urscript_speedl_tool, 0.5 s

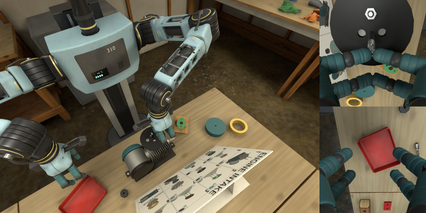R -309 507 151, 1 100 0, 55 0 -84, 54, tips 18 -35 131, 19 35 131, -19 34 131, -19 -35 131. L -31 541 289, 0 100 0, -50 0 86, 0, tips 19 8 109, 19 -9 109, -19 -6 108, -19 6 108. Base. Camera 723, -5 79 61, 100 7 0

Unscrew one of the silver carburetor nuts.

speedl(in_tool([0.000, 0.000, 0.000, 0.00, 0.00, 0.00]), a=5) # right
rq_move(132) # right
set_thumb([0.000, 0.000, 0.000]) # right
set_index([0.000, 0.000, 0.000]) # right
set_middle([0.000, 0.000, 0.000]) # right
set_ring([0.000, 0.000, 0.000]) # right
speedl(in_tool([0.012, 0.028, 0.001, 0.01, 0.00, -1.76]), a=5) # left
rq_move(255) # left
set_thumb([0.000, -0.005, -0.003]) # left
set_index([0.000, 0.007, -0.007]) # left
set_middle([0.000, 0.005, -0.004]) # left
set_ring([0.000, -0.005, -0.004]) # left
set_base([0.000, 0.000, 0.000])
